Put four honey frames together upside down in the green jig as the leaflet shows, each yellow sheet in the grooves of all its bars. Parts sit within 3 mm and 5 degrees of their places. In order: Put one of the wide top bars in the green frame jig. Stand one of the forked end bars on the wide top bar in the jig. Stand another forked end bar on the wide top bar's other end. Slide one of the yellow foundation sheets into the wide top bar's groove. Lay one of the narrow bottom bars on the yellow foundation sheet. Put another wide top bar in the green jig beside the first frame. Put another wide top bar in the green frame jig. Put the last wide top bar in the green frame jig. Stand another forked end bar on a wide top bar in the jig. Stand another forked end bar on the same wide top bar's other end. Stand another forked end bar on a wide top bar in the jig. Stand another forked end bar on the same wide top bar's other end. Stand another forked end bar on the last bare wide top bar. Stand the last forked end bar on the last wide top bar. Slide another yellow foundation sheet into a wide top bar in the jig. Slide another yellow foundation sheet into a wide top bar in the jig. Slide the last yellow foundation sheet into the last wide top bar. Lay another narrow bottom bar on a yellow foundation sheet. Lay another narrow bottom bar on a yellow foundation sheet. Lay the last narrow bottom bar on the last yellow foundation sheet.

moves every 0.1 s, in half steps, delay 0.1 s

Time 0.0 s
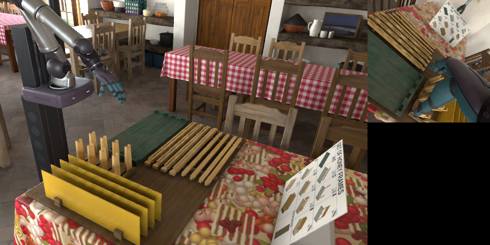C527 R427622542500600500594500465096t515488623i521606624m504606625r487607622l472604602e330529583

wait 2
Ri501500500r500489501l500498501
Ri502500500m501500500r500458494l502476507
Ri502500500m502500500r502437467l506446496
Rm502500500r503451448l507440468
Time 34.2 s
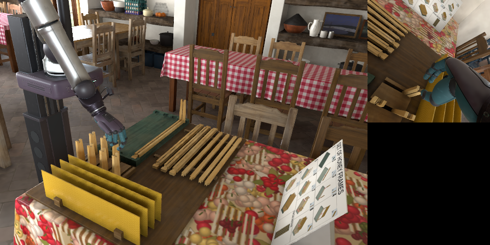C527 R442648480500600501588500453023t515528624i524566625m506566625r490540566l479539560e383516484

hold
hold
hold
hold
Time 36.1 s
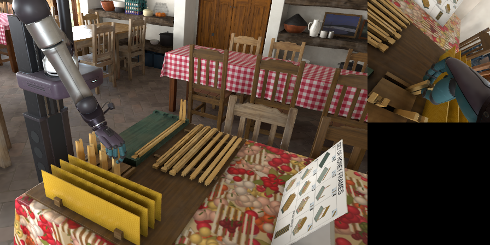C527 R442661480500600500588500452015t515531624i524561625m506561625r490540566l478539560e388527476

R497506501i500495500m500495500
R497502501t500503500i500494500m500495500
R499496502t500499500i500494500m500495500
R499484502t500504499i499498499m500499499l501500499
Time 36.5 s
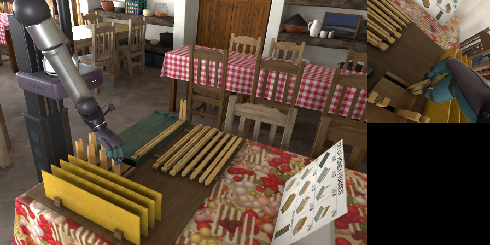C527 R442662480500600500588500452007t515533625i524556626m506556626r490540566l478539560e388528476

R499472502t501512496i499497497m500497497r500500498l501500498
R499458502t502520494i498495497m500495497r500500497l501500497
R497450501i498493497m499494497r500500497
R497450501t502516494i498491497m499492496r500500497l501500497
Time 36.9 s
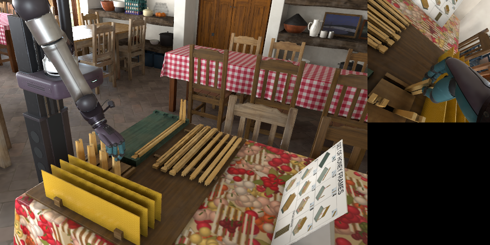C527 R442657480500600500588500452005t515536624i523556625m506556625r490540563l479539557e387523479

R497456501t501514495r500500497
R499470502r500500497l500500498
Rt502515495r500500497l500500498
hold
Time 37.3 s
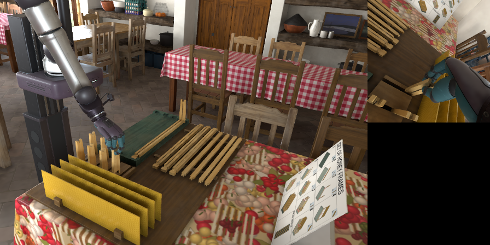C527 R442651480500600500588500452005t515536624i524556625m506556625r491540560l479539555e385518483

Rr500501498l500501498
R497498501
hold
R499496504501504498500m500493497r499501499l500501499
R503494509501512498500
R506490519501522498500
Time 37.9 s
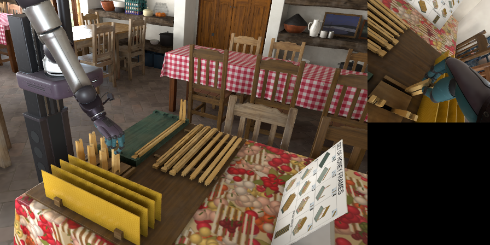C527 R442651480500600500588500452005t515536624i524556625m506556625r490541558l479540552e385517483

R510486528500532500500r500501499l500501499
R514482536500540500500e564476544
R515478538498546499500e569476552
R514478540498548499500e571478554
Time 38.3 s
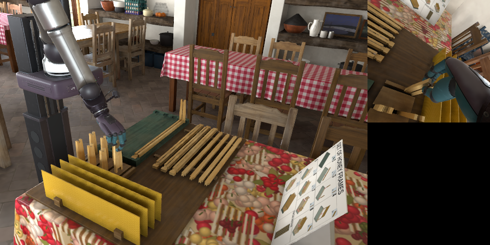C527 R444649484501600501579500439005t515536624i524556625m507556625r490542556l478542551e392514487

R514478542497548501500e569478558
R514480542499548502500e566480557
R514482542499550502500e559484557
R512484542500550500500e556490554
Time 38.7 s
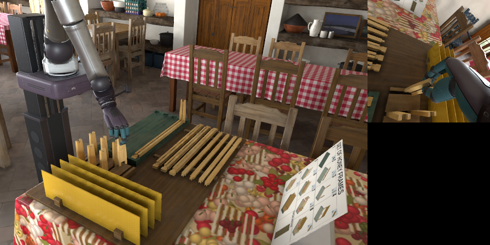C527 R447646490501600500560499420005t515536624i524556625m507556625r490542556l478542551e403511496

R512486542498550499500e552494548
R511488544498548499500
R511492544499548502500
R510496545499550502500
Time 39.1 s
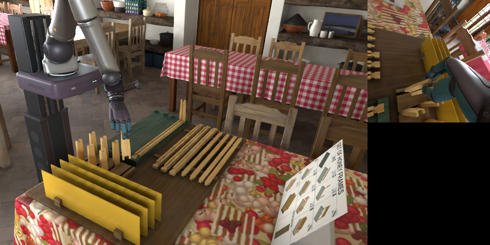C527 R449643497501600499536499407005t515536624i524556625m507556625r490542556l478542551e411509504

R512498546500550500500
R510500547500550500500
R510502547500548500500
R510504545499548502500
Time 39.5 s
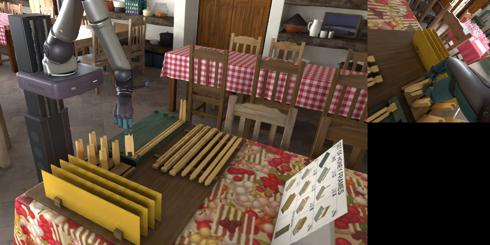C527 R452643505501600499505498400005t515536624i524556625m507556625r490542556l478542551e420512510

R510506545499548502500
R509508545499550502500
R507508544500550500500
R505516542500546500500
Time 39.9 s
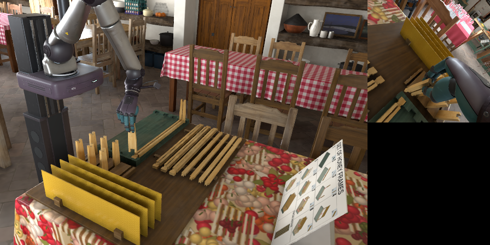C527 R453644511500600498481498402005t515536624i524556625m507556625r490542556l478542551e426515511

R503524537500542500500
R502534526500534500500
R499540515500522500500
R498536506
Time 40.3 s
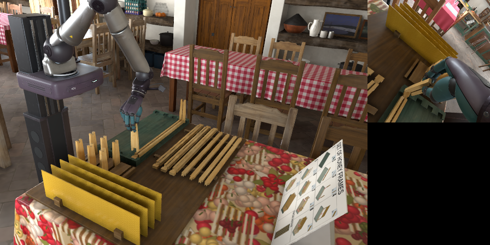C527 R455648518499600498456498410005t515536624i524556625m507556625r490542556l478542551e434523512

hold
hold
hold
hold
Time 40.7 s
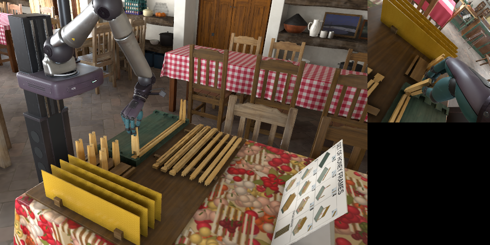C527 R455652518499600498454498411005t515536624i524556625m507556625r490542556l478542551e435525512

hold
hold
R497500497
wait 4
R496500501
R496506501499502502500
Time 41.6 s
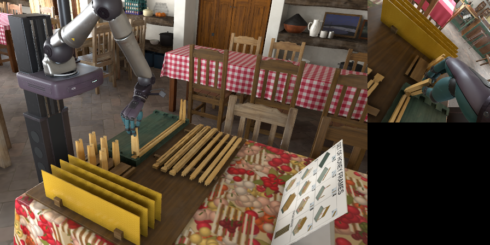C527 R454652518499600498454498411005t515536624i524556625m507556625r490542556l478542551e435525512

R496508501
R497510501
R501508504
R504504508
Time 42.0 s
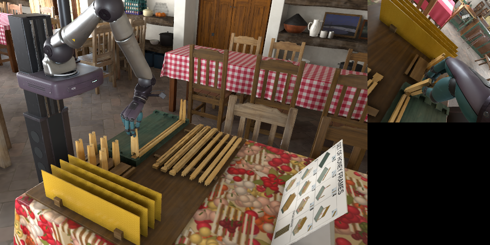C527 R454654518498600498453497412005t515536624i524556625m507556625r490542556l478542551e437527512

R505502510500500500500
R505500512
R503502511
R500506506
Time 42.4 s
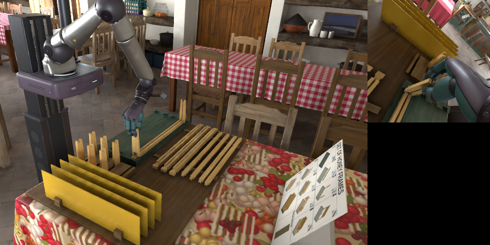C527 R455654520498600498453497412005t515536624i524556625m507556625r490542556l478542551e438528513

R497510501
R497512497
R496512494
R496512494
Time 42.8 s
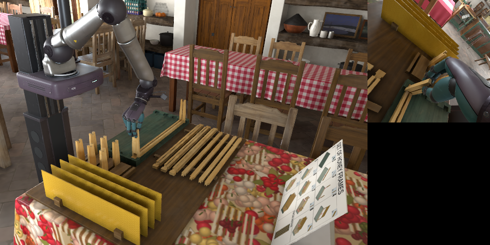C527 R455656520498600498453497412005t515536624i524556625m507556625r490542556l478542551e439529513

R495510496
R497510497
hold
hold
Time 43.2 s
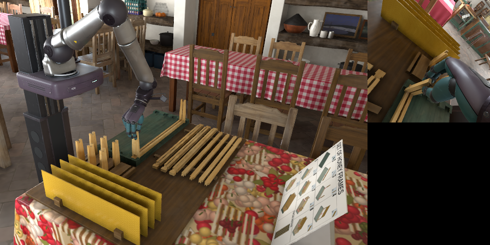C527 R455658520498600498453497412005t515536624i524556625m507556625r490542556l478542551e440531513

hold
Rt501509497i499495498m499495498
R498498499t500502500i500499500m500499500
Rt500498500i500502500m500502500
R496492499t500496500i500504500m500504500
R496476499t500493500i501510500m500509500r500499501l500499501
R496454499t500498500i500503500m500503500r500498503l500500502
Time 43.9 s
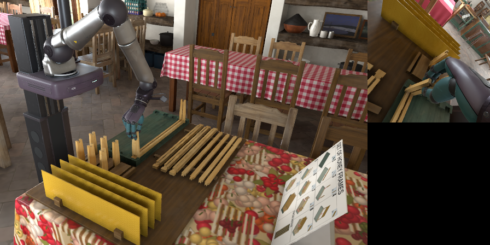C527 R455658520498600498453497412010t515533624i524558625m507558625r490542556l478542551e439530513

R497428497t500499500i500503500m500504500r500499506l500499503
R496414486t500502500i499499500m500499500e444436490
R489424450t500501500r500500503l501498505
R479446409m500499500r500500502
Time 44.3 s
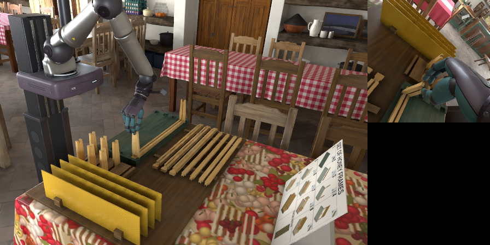C527 R455648519498600498453497412018t515530624i524563626m507563625r490540562l478541554e434523513

R471472375r500500502l500500503
R469488362503500499500r500500502l500500502
R466496359r500500502
R466500359r500500502
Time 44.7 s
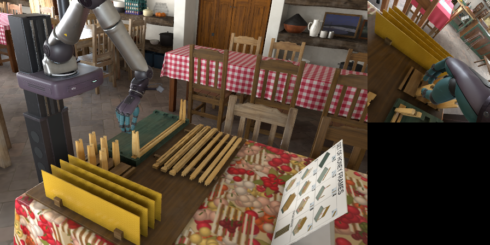C527 R452642503498600498453498412016t515531624i523562626m507562625r490540564l478540558e423516506

R466500359
R466500359
R463502360501502498500
R463504362
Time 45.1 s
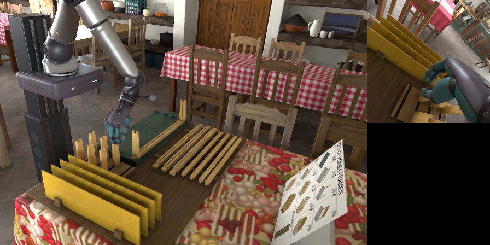C527 R446642477498600499453499412016t515531624i523562626m507562625r490540566l478539559e412515497

R458508362
R456512364
R449518366499500497500
R443526372
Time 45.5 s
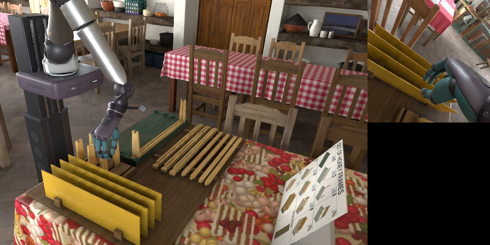C527 R441643457499600500452500412016t515531624i523562626m507562625r490540566l478539559e406516492

R438534379
R440542392
R454548422
R471548455
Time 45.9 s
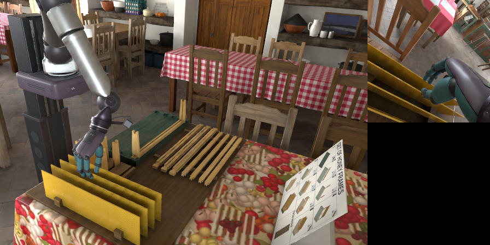C527 R430649435500600500452500412016t515531624i523562626m507562625r490540566l478539559e400524483

R487536483
hold
hold
hold
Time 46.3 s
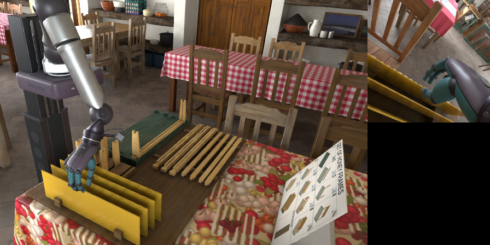C527 R428655431500600500452500412016t515531624i523562626m507562625r490540566l478539559e401527480

hold
hold
hold
R501498504
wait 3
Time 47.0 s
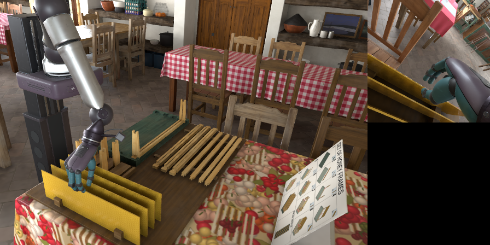C527 R428655431500600500452500412016t515531624i523562626m507562625r490540566l478539559e401527481

hold
R499508502
R498520499i500499500
R498530499t500505499i500497499m500497499r500500499
R498534499t500503500i500498500m500498500r500499500
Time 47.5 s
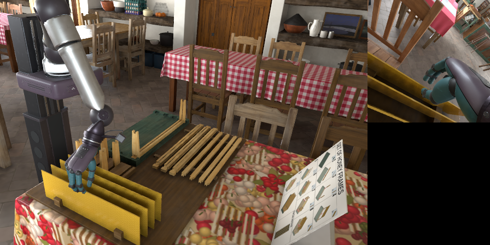C527 R428657431500600500452500412014t515532624i523561625m507561625r490540566l478539559e402529480

R499534502t500503499i500498499m500498499r500500499e503528484
R499530502t500502500i500496500m500496500r500500501e502526486
R499522502t500503500e502520488
R499512502t500502501i500497501m500496501e502512494
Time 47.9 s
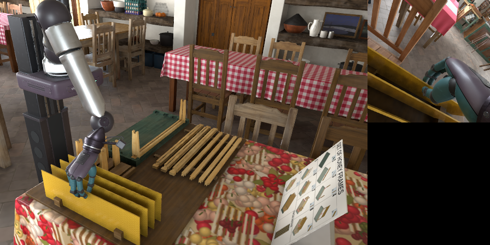C527 R428663431500600500452500412006t515536624i523557625m507557625r490540566l478539559e402533477

R499506502t500503500i500496500m500496500e503506497
R499504502t500503500i500495500m500495500e501504498
R497500501t500504500i500495500m500495500e502500501
R497496501t500501499i500499499m500499499
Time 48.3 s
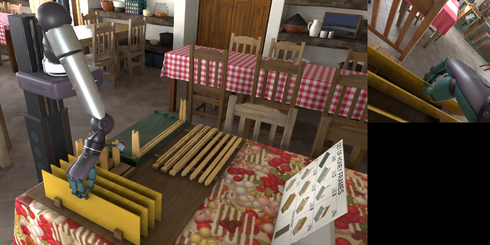C527 R428664431500600500452500412001t515538625i524553626m507553626r490540566l478539559e403534477

R497480501t501507497i499498498m499498498r500500498l501500499
R499462502t501512495i499496497m499496497r500500497l501500497
R499438502t501512496i499495498r500500497
R499422504m500495497r500500497l501500497
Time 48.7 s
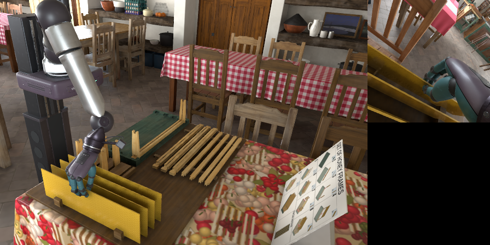C527 R428659431500600500452500412000t515539623i524553625m506553625r490540564l479539557e401530479

R497404501r500500497
R497394501r500500497l500500498
R499386502r500500497l500500498
R499384502503500499500
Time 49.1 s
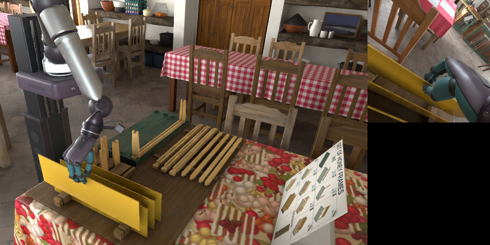C527 R428643431500600499452499412000t515539623i524553625m507553625r490540560l479539554e396519485

R499384502m499495498r500501497l500501498
R497386501
R499402502500500500500
R499424502r499501499l500501499
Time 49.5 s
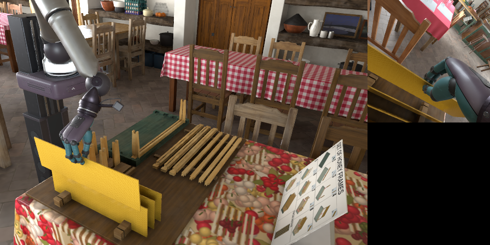C527 R428625431501600500452500412000t515539623i524553625m506553625r490541557l479540552e390509493

R499454502
R497476501
Rr500501499l500501499
hold
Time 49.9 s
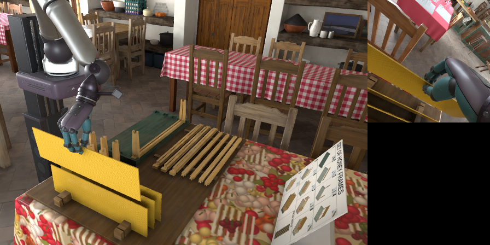C527 R428620431500600500452500412000t515539623i524553625m506553625r490541557l478541551e388506495

hold
R510492522500494500500
R523488545500484500500
R537484579499472502500
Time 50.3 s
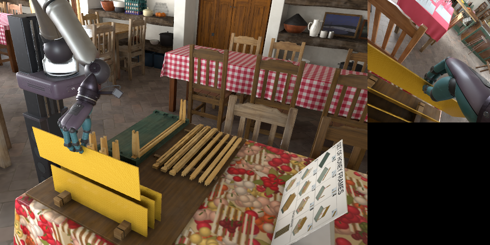C527 R429619434500600500455500411000t515539623i524553625m506553625r490542556l478542551e388505497

R545484607499464502500
R550486625499460502500
R551490634500456500500
R550494638500456500500
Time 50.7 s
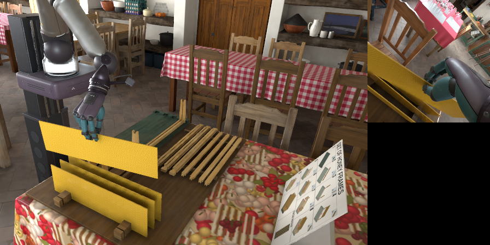C527 R436617449499600500471499404000t515539623i524553625m506553625r490542556l478542551e388501503

R550496638500456500500
R549496640500456500500
R547496639500456500500
R547496639500454500500e509486539
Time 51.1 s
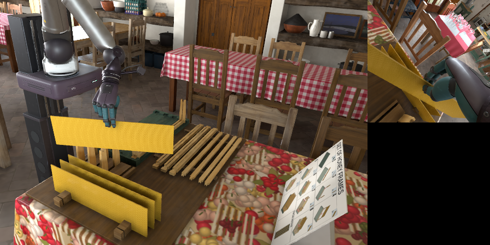C527 R445616471499600499496499400000t515539623i524553625m506553625r490542556l478542551e390496512

R545496639499454502500e510490533
R548498637499454502500
R546498637498456499500
R546498637498456499500
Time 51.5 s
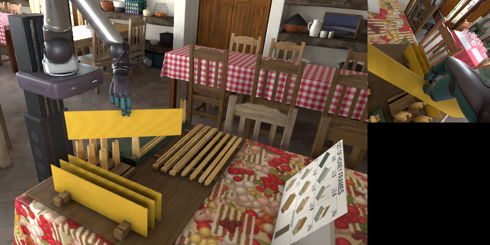C527 R453616494499600498522498402000t515539623i524553625m506553625r490542556l478542551e391494518

R545496639500456500500
R547496639500456500500
R547496639500456500500
R547498639500454500500
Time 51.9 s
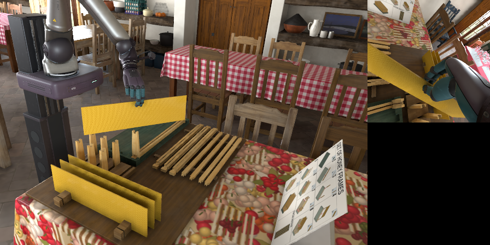C527 R461616516499600497545497411000t515539623i524553625m506553625r490542556l478542551e396494522

R548496637500454500500e548516507
R546496637500454500500
R546498637501456498500
R548500637501456498500
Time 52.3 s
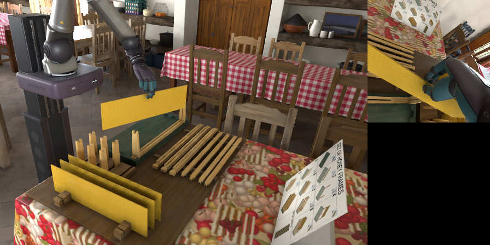C527 R470615541500600496568497427000t515539623i524553625m506553625r490542556l478542551e406497524

R549504636501456498500
R549510627498456499500
R547520614498460499500
R535532581501470498500
